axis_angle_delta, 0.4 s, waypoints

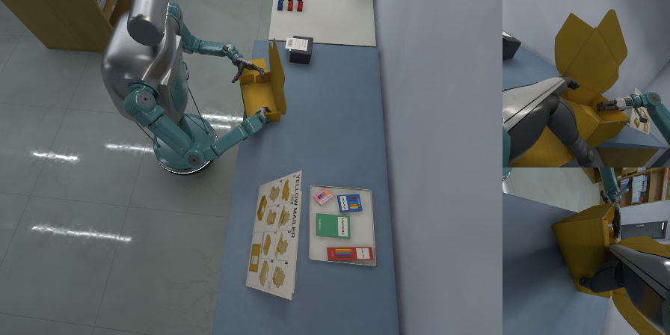R 618 -103 813, 58 17 -79, -29 96 -1, 8, tips 15 50 122, 21 73 125, 4 72 123. L 473 101 845, 7 -99 -11, -99 -5 -15, 96, tips -4 28 111, 23 -130 107, 13 -133 106. Base. Camera 646 -768 1920, -7 35 -93, 99 13 -3

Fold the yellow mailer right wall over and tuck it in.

right position: 0.0 0.1 -0.1; rotation: 0.70 -0.32 0.64 1.0; gripper: 0.0; thumb: 0.4 2.5 -1.4; index: -0.1 -1.5 -0.4; middle: 0.0 -0.8 -0.3
left position: 0.0 0.0 -0.2; rotation: -0.39 0.92 -0.06 2.9; thumb: 1.8 0.8 -0.4; index: -0.1 -0.1 -0.1; middle: -1.2 0.7 0.4
base: 0.0 0.0 0.0
